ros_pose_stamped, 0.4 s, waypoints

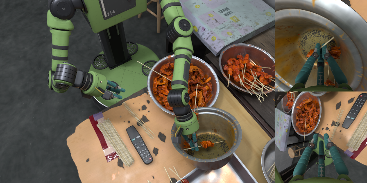R 432 -170 750, 23 61 -76, 81 -55 -20, 20. L 730 -4 605, 66 -2 -75, -37 -88 -29, 6. Camera 855 -255 1504, -45 17 -87, 48 87 -8
right_pose: {position: {x: 0.4323, y: -0.1705, z: 0.7504}, orientation: {x: -0.844, y: -0.408, z: -0.253, w: 0.239}}
right_gripper: {position: 0.0200}
left_pose: {position: {x: 0.7301, y: -0.0045, z: 0.6053}, orientation: {x: -0.907, y: 0.230, z: -0.346, w: 0.075}}
left_gripper: {position: 0.0058}

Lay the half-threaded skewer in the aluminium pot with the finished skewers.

right_pose: {position: {x: 0.4325, y: -0.1704, z: 0.7503}, orientation: {x: -0.844, y: -0.408, z: -0.253, w: 0.239}}
left_pose: {position: {x: 0.7301, y: -0.0045, z: 0.6053}, orientation: {x: -0.907, y: 0.230, z: -0.346, w: 0.073}}
left_gripper: {position: 0.0280}
